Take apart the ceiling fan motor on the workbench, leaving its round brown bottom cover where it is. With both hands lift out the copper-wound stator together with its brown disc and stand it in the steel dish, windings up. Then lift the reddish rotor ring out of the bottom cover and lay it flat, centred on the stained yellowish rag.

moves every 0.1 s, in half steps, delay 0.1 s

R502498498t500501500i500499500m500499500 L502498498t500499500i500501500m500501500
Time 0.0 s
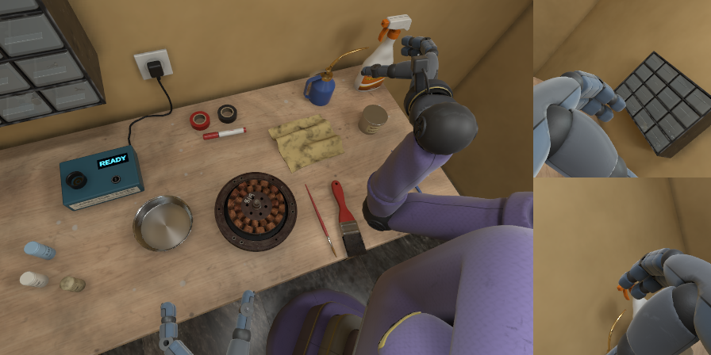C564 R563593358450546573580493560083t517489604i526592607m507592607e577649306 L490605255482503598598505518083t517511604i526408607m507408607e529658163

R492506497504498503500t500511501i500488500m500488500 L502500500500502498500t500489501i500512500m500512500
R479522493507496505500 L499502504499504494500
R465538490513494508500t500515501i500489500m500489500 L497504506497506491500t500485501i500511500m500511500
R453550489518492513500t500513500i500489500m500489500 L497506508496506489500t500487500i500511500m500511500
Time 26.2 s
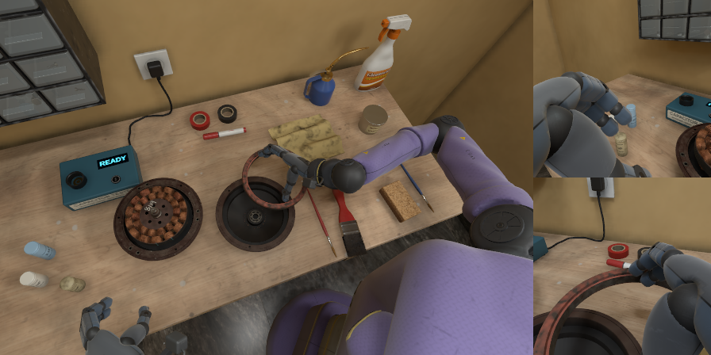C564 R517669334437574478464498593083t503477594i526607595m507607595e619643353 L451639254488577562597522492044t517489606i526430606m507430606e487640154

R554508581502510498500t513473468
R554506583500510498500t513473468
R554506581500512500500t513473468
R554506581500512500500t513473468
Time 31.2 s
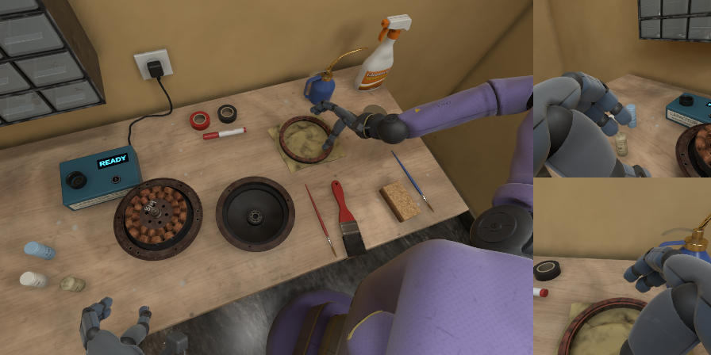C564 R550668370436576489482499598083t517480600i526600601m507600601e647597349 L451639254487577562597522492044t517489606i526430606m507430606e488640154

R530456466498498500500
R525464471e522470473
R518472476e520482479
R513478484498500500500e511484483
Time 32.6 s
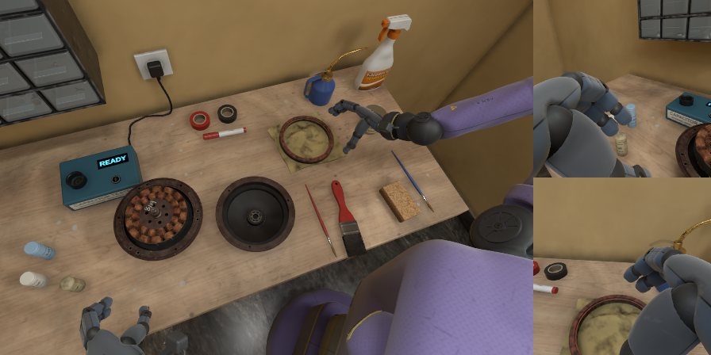C564 R558656361437576487481501598083t517480600i526600601m507600601e654583339 L451639254488577562597522492044t517489606i526430606m507430606e487640154

done
